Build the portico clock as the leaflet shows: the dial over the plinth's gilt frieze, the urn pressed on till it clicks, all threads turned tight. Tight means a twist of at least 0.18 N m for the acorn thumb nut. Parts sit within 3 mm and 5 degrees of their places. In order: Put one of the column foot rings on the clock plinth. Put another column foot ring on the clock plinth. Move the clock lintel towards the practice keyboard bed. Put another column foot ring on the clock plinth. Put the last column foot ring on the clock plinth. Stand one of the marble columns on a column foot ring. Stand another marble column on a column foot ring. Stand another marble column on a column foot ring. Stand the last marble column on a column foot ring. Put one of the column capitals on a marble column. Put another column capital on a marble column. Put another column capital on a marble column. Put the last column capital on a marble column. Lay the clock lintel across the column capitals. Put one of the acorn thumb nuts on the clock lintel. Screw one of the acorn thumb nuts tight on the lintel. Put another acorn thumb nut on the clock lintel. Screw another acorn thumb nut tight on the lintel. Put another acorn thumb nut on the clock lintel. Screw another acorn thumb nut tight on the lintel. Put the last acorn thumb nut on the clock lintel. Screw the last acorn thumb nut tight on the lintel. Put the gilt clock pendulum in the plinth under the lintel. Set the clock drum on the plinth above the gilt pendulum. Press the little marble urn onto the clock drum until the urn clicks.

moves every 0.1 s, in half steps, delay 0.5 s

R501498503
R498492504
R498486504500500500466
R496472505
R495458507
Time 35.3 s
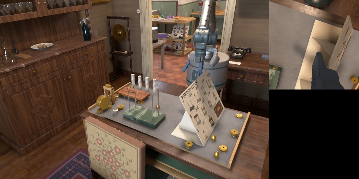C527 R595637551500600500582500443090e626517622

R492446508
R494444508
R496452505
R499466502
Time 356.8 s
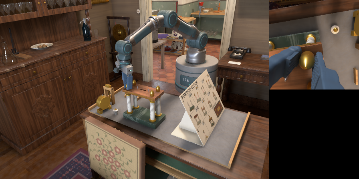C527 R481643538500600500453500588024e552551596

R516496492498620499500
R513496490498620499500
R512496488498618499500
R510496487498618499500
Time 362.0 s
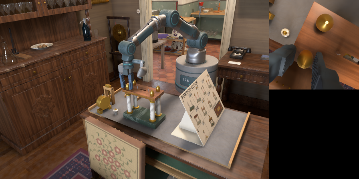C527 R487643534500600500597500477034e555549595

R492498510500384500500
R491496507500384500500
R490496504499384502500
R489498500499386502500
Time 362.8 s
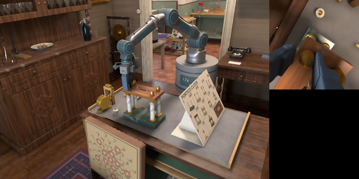C527 R484643539501600500513500599034e553549597

hold
hold
hold
hold
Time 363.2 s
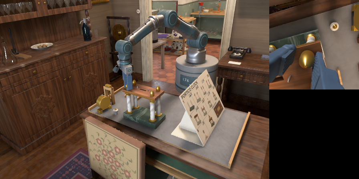C527 R481643538501600501454500589034e552552596

hold
R507496499497524501500
R511496500497552501500
R513496499499582502500
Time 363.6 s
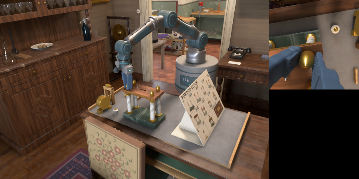C527 R481643538501600501452500588024e552552596

R515496500500604500500
R517496496498616499500
R518496494498618499500
R516496492498618499500
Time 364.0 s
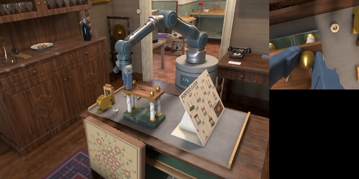C527 R482643538500600500467500594024e552551596

R515496491498618499500
R512496488498618499500
R510496487498618499500
R507496488500620500500
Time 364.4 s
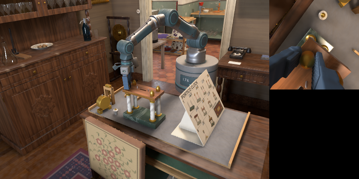C527 R484643538500600501542500591024e554549596

R504498486500620500500
R501496487499618502500
R501496487497618501500
R498496488499618502500
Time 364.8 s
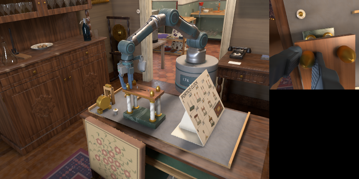C527 R486643536500600501595500530024e554549595

R495496491499618502500
R494496493499616502500
R493496495499616502500
R493498497499616502500
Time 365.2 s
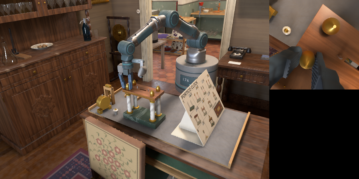C527 R486643533501600501586500449024e554551594

R494498500499618502500
R494498504500618500500
R496498505500618500500
R497498507500616500500
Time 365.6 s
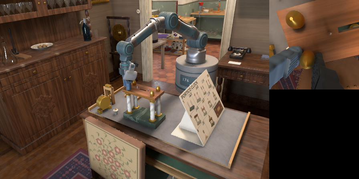C527 R483643532501600500520500402024e553554593

R499498508502616501500
R500498511502618501500
R502498510500618500500
R504498510500616500500
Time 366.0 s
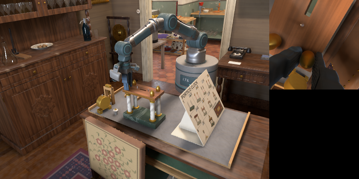C527 R481643533501600500440500420024e551556593

R507498509500612500500
R508498508500594500500
R508498506500570500511
R508498501500538500500
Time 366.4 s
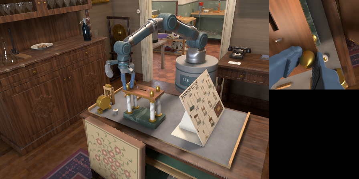C527 R480643535500600500400500490024e551555594

hold
hold
R505498498501496498500
R503498499500476500500
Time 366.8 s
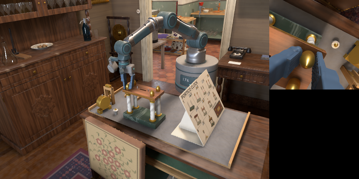C527 R480643537500600500416500554024e551553595

R499498497500450500500
R499496493500418500500
R498498488500396500500
R503498488500386500500
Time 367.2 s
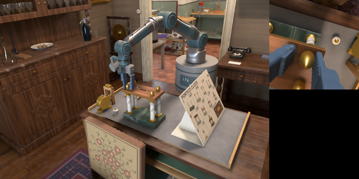C527 R480643537500600500419500559035e551553595

R505498487498384499500
R510496487498384499500
R511496489500384500500
R515496491499382502500
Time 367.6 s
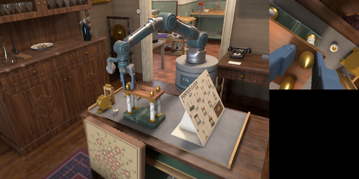C527 R479643535500600501401500511035e550555594

R516498494500382500500
R517496496500384500500
R518498499498384499500
R519496501498384499500
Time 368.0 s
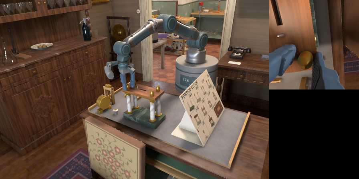C527 R480643532501600500425501434035e551557593

R519498506500384500500
R517496507500384500500
R515496511500382500500
R512498514500382500500
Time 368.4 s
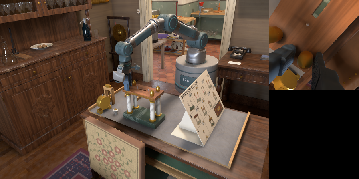C527 R483643531500600500499500400035e552555592

R509496515500384500500
R507496514500384500500
R505498515500384500500
R502498516500384500500
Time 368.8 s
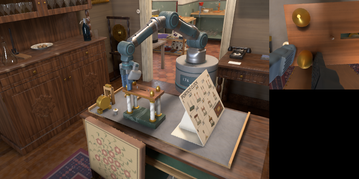C527 R486643532500600500573500432035e554552593

R498496516500384500500
R494496515500384500500
R493496512500382500500
R492498510500382500500
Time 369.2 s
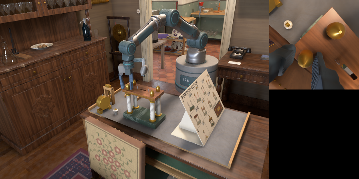C527 R487643535500600500600500508035e555549595

R491498507500384500500
R488498504499384502500
R489496500499388502500
R493496497501406503500
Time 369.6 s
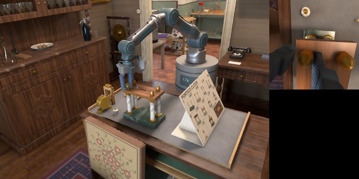C527 R485643538501600500561500579035e554548597

R498498495502432501500
R502498494500462500500
R503498497500486500478
hold
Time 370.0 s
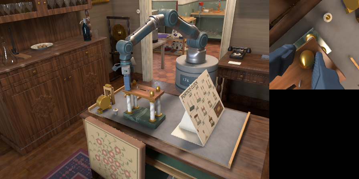C527 R482643538501600500483501599035e552550597

hold
R505496498
hold
hold
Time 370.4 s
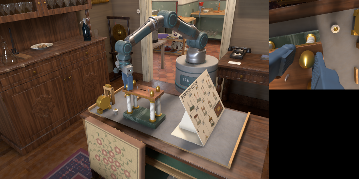C527 R481643538501600501452500588035e552552596

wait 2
R506496500497524501500
R509496499497550501500
R513496501500582500500
R515496500500604500500
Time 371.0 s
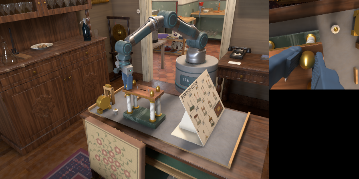C527 R481643538500600501452499588023e552552596

R516496498500616500500
R517496496500618500500
R516496494500618500500
R515496491500618500500
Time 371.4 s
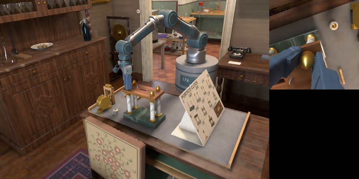C527 R482643538500600500482500598023e552550596

R514496488498618499500
R510496487498618499500
R508496486498618499500
R505496487498618499500
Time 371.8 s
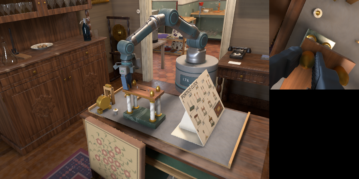C527 R485643538500600500560500580023e554549596

R504496486498618499500
R501496487500618500500
R498496488500618500500
R496496490498618499500
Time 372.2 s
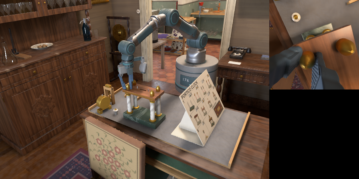C527 R486643535500600501600500509023e554549595

R494496493497618501500
R493496495499618502500
R493496497499618502500
R492496499499618502500
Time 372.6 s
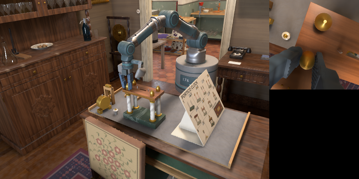C527 R485643533500600501574500432023e554552593

R492496503499618502500
R493496506500618500500
R495496507500618500500
R496496509500618500500
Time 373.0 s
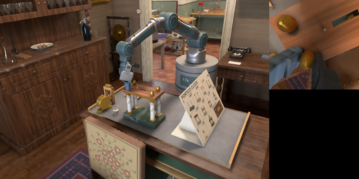C527 R483643532501600500499500400023e552555593

R500496511502618501500
R502498512502618501500
R504498512502616501500
R506498511500612500500
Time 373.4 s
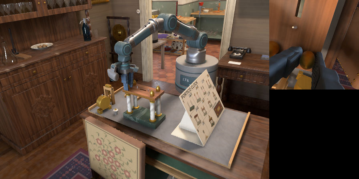C527 R481643533501600500425501433023e551556593

R507496509500594500500
R508496506500570500511
R507496503500538500500
hold
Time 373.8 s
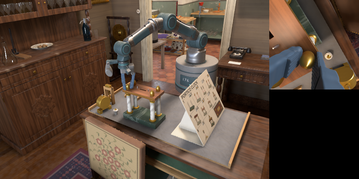C527 R480643535501600500401500511023e551555595

hold
R506496500500494500500
R503496499500476500500
R499496497500452500500
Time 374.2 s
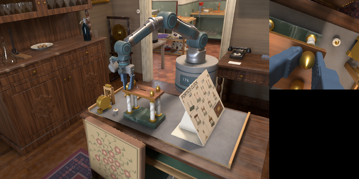C527 R480643537500600500419500559033e551553596

R499498493500422500500
R498498488500398500500
R501498487500388500500
R505496487499386502500
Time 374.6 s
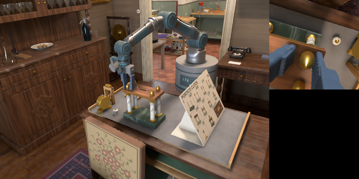C527 R480643537500600500416500555034e551553596

R509496489499386502500
R511496489499386502500
R513498490500386500500
R514498493500386500500
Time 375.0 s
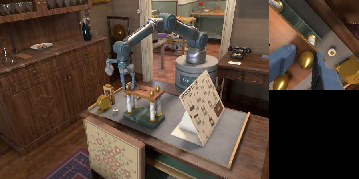C527 R479643534501600500400501492034e550556594

R517496496500386500500
R518496499500386500500
R519496501500386500500
R518498503500386500500
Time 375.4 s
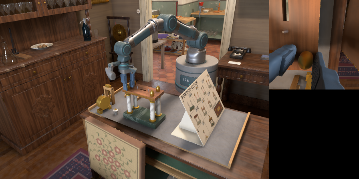C527 R481643532500600500437500422034e551557593

R517496507498386499500
R516496509500386500500
R514498512500386500500
R512498514500386500500
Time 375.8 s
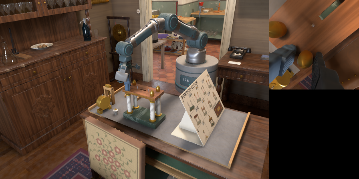C527 R484643531500600500514500401034e553555592

R506496516500386500500
R505496515500390500500
R502496512500408500500
R499498508500432500500
